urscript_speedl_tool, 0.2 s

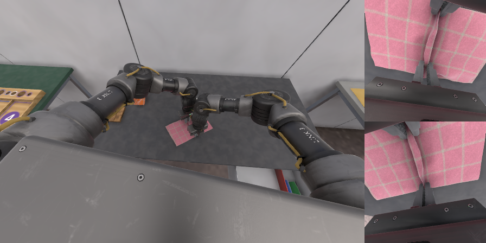R 86 708 316, -1 100 1, 89 0 45, 3. L 34 707 417, 1 100 0, -89 0 -45, 10. Base. Head 12 60. Camera 1522, 0 87 50, 100 0 0

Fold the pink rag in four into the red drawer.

speedl(in_tool([0.000, 0.001, -0.013, 0.00, 0.00, 0.00]), a=5) # right
rq_move(253) # right
speedl(in_tool([-0.001, -0.001, -0.013, 0.00, 0.00, 0.00]), a=5) # left
rq_move(242) # left
set_base([0.000, 0.000, 0.00])
set_head([0.00, 0.00])
